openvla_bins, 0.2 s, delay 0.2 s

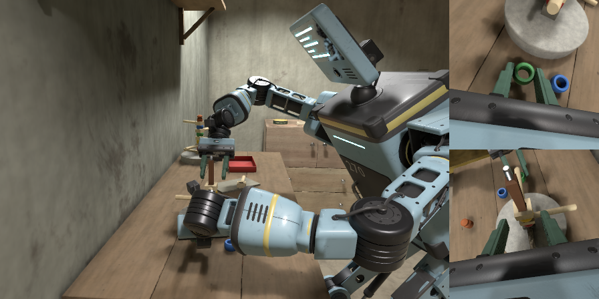R -34 74 1006, -10 80 -59, -99 -3 13, 53. L -57 216 840, -9 45 89, 99 -3 11, 34. Base. Camera 1225, 0 -97 -23

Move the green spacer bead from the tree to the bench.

126 133 122 128 130 128 104 129 134 130 128 128 128 60 128 128 128
